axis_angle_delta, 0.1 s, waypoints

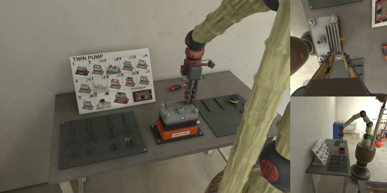R 529 90 967, 0 -1 -100, 100 1 0, 31. Base. Camera -275 417 1582, 80 -12 -59, -15 -99 0

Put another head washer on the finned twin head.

position: 0.0 0.0 0.5; rotation: -0.04 -0.33 -0.94 0.7; gripper: 3.1
base: 0.0 0.0 0.0
